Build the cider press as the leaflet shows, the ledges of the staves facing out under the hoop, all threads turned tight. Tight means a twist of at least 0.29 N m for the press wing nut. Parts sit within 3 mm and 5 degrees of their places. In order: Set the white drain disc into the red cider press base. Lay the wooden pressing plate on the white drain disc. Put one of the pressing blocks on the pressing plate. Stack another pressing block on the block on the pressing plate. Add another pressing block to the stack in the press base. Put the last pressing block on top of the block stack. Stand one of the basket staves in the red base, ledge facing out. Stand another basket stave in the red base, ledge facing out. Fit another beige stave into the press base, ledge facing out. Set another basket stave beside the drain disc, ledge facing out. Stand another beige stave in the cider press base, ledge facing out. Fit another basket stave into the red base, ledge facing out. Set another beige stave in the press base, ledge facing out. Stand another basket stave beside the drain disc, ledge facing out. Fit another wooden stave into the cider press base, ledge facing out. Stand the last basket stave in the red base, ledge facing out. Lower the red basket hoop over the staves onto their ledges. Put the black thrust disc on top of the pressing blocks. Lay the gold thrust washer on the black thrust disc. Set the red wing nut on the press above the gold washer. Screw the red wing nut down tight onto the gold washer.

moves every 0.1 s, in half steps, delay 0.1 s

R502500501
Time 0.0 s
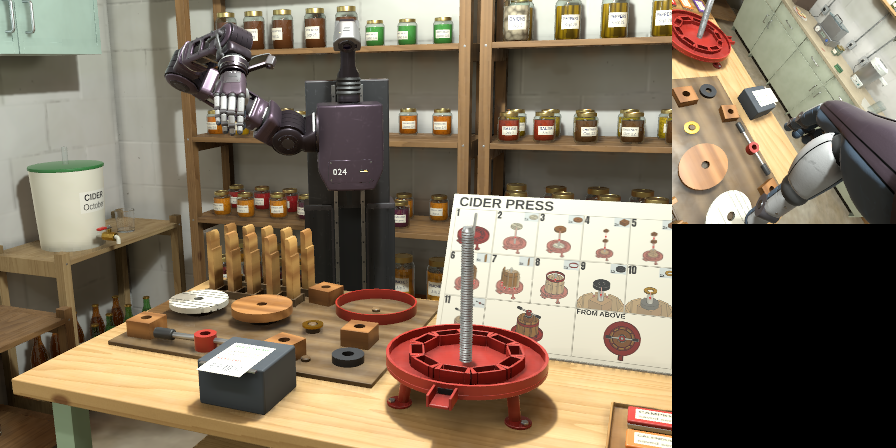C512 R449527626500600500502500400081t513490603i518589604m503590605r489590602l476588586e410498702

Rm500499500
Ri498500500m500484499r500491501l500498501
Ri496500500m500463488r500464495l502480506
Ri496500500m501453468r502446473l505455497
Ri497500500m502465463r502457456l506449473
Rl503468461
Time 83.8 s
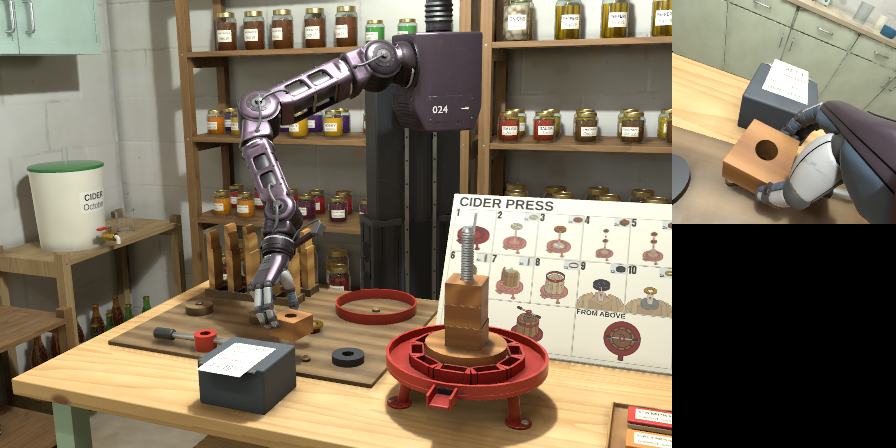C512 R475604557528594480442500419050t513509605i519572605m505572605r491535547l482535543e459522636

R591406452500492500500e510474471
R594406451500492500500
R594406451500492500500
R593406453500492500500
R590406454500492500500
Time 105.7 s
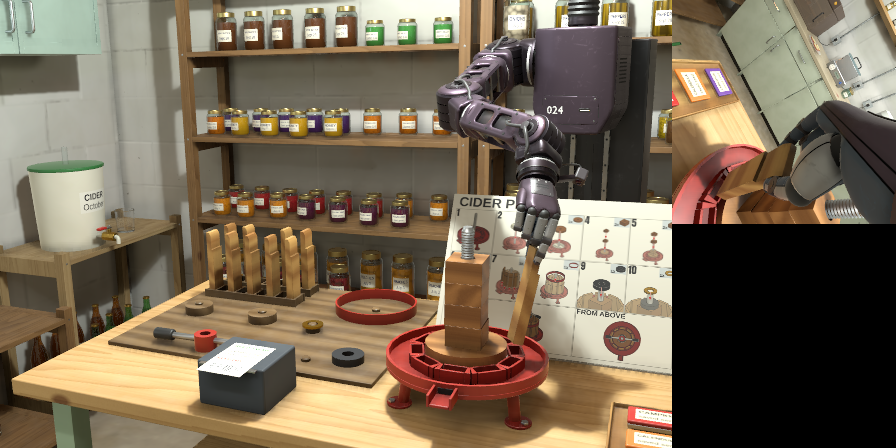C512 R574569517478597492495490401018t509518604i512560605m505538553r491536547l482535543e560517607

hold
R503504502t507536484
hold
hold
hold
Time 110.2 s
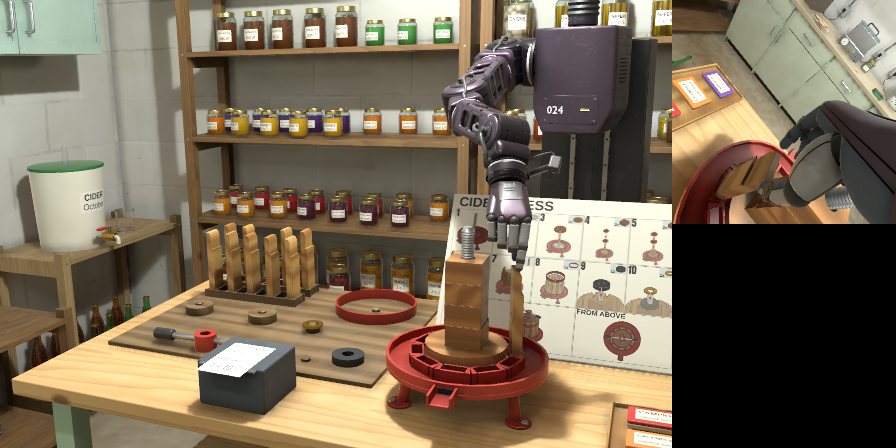C512 R566567515501600500485500401023t513514604i513564605m505536562r491533555l482533549e562516605

R435438574499528494500t500503500i500495500
R413468596500536493500t500503500
R406490604499540494500t500503500
R403508604497542493500t500508499i501491498m500500499r500500499
R407516602497540493500t500502500i500499500m500501500r500500499
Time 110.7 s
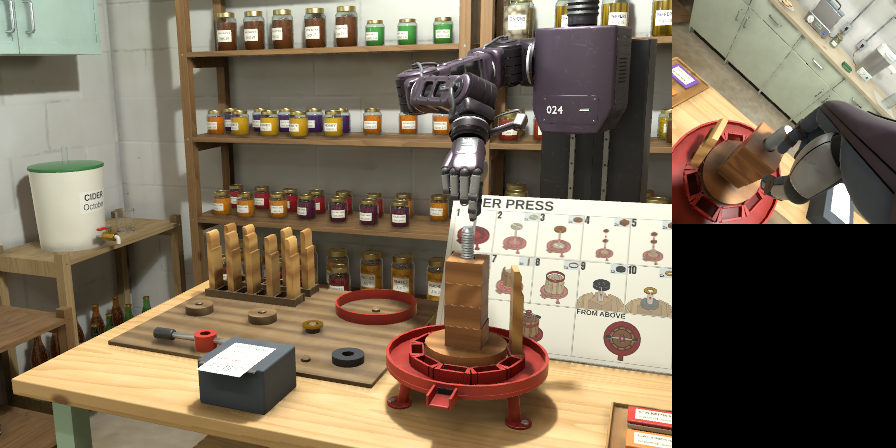C512 R550554532504600497463499407016t513519604i513558605m505536562r491534556l482533550e540510621

R407520602496540495500t501510498i501490497m500500499r500500499l501500499e442512600
R406522604498540496500t500498501i499504501m500500501r500500501l501500500e451506597
R406522604496540495500r500500501e459504600
R409522603496540495500t499495501
R410520601495540497500
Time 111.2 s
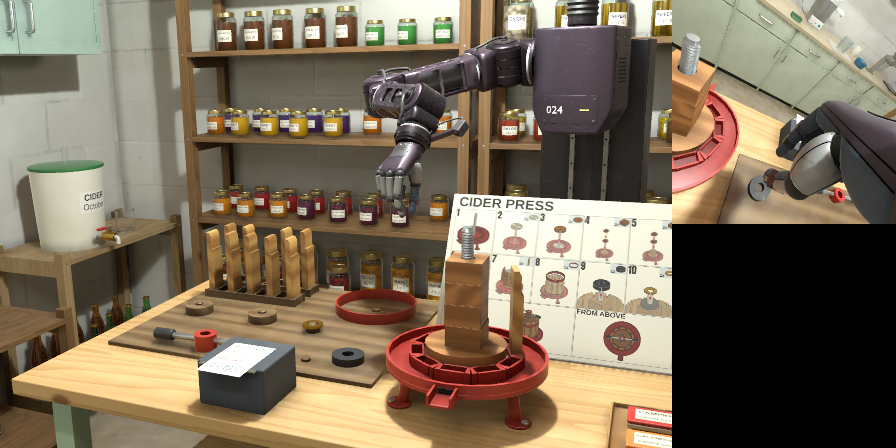C512 R526558558507599491433498426010t513523604i513555605m505536562r492534556l482533550e525513646

R408520600497542498500
R407520602496542495500
R408522600496540495500e491494583
R408520600495540497500e496492576
R408520600497540498500e499488571
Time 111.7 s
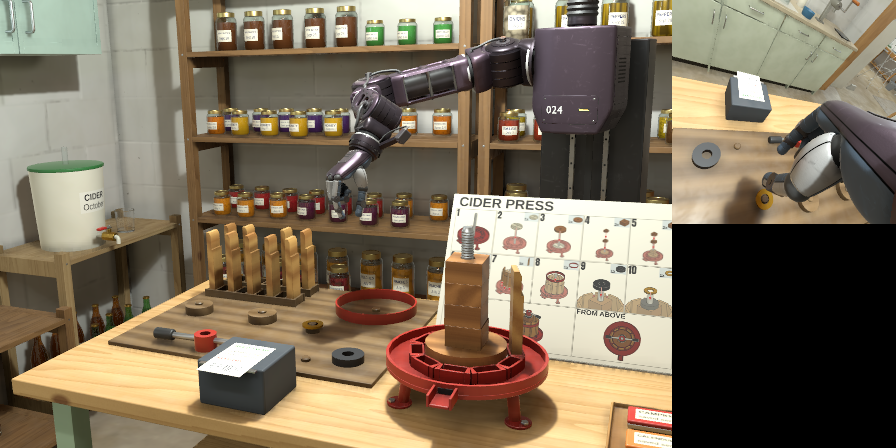C512 R504563580507599485413498451013t513521604i513557605m505536563r492534556l483533550e521514669

R407520602496540499500
R410520601496540499500
R410520601493540500500
R408520600494540501500
R408520600494540501500
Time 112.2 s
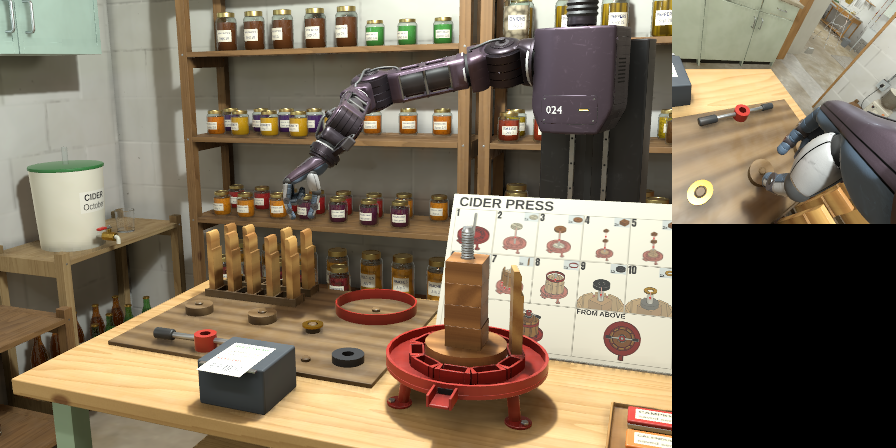C512 R478569607502597478401499486013t513521604i513557605m505536563r492534556l483533550e521512684

R409518599493540503500
R411520600493540503500
R410520601493542503500
R408522600494542501500e499506487
R415524593494538501500
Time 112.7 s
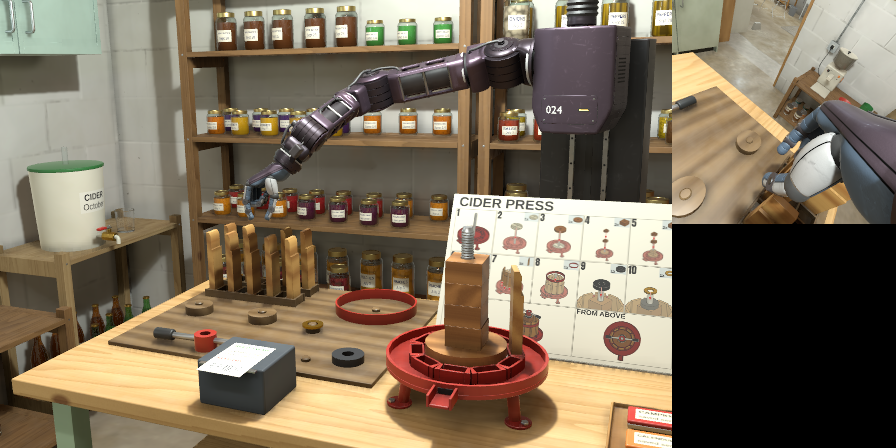C512 R455574633492596473402498521013t513521604i513557605m505536563r492534556l483533550e523513690

R435530570496530502500
R458538549498520503500
R480526523499510502500
R496510507
hold
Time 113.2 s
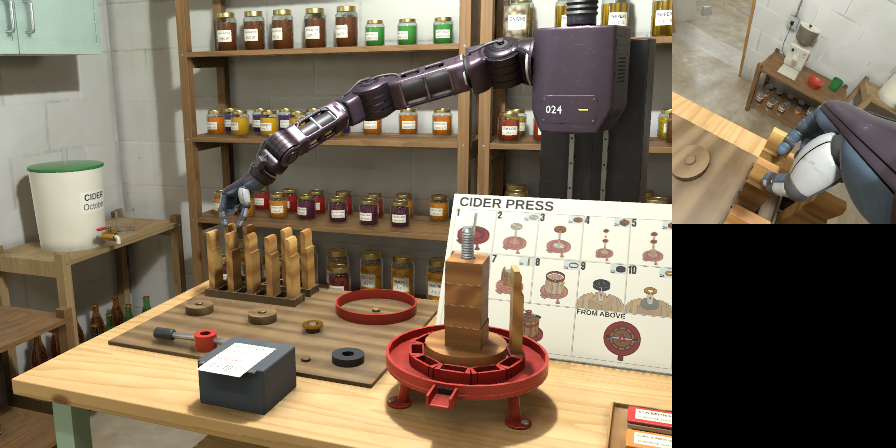C512 R439582649486595472410499543013t513521604i513557605m505536563r492534556l483533550e522517684

R504498498502500501500
hold
R503498499
R503508499
R501524498500496500500
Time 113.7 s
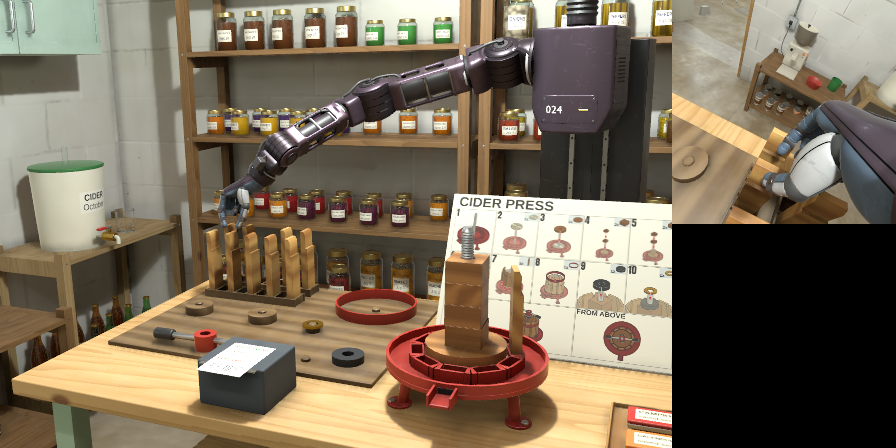C512 R439582649485595473410498543013t513521604i513557605m505536563r492534556l483533550e522517683

R501536498
R501538498
R503528499
R503514499
hold
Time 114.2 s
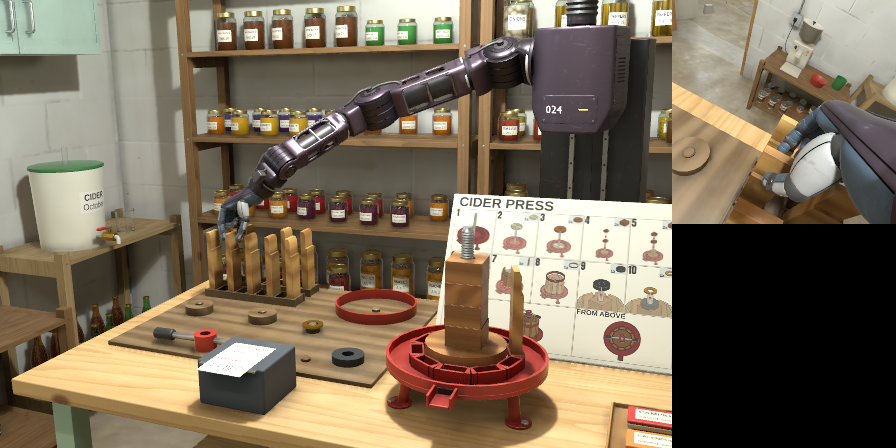C512 R439590649486595473409499541013t513521604i513557605m505536563r492534556l483533550e523522678

hold
R504496501t500505500i500495500
hold
Rt500505500i500494500
Rt500504500i501494500
